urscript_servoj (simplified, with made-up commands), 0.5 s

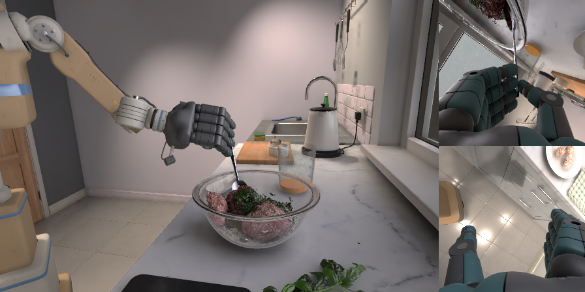R joints 38 27 85 44 -100 20, 650 -252 208, 30 31 -90, 95 -13 28, 156, tips 0 -96 181, 43 93 184, 14 93 184, -14 93 184, -43 93 184. L joints -5 39 111 -31 -86 23, 433 656 201, 32 89 -32, -83 10 -55, 0, tips 0 23 181, 43 2 174, 14 2 174, -14 2 174, -43 2 174. Torso joints 680. Camera 1054 293 351, -86 46 -23, 48 88 -4
right: servoj([0.6673, 0.4693, 1.4842, 0.7764, -1.7437, 0.3521])
right: rq_move(0)
right: set_thumb([0.000, -0.096, 0.181])
right: set_index([0.043, 0.093, 0.184])
right: set_middle([0.014, 0.093, 0.184])
right: set_ring([-0.014, 0.093, 0.184])
right: set_little([-0.043, 0.093, 0.184])
left: servoj([-0.0911, 0.6826, 1.9415, -0.5326, -1.5014, 0.3947])
left: rq_move(255)
left: set_thumb([0.000, 0.023, 0.181])
left: set_index([0.043, 0.002, 0.174])
left: set_middle([0.014, 0.002, 0.174])
left: set_ring([-0.014, 0.002, 0.174])
left: set_little([-0.043, 0.002, 0.174])
set_torso([0.680])

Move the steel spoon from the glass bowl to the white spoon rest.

right: servoj([0.6680, 0.4691, 1.4810, 0.7757, -1.7421, 0.3505])
left: servoj([-0.1418, 0.9579, 2.0910, -0.2732, -1.6647, 0.4884])
left: set_thumb([0.000, 0.008, 0.178])
left: set_index([0.043, 0.004, 0.173])
left: set_middle([0.014, 0.005, 0.173])
left: set_ring([-0.014, 0.005, 0.173])
left: set_little([-0.043, 0.004, 0.173])
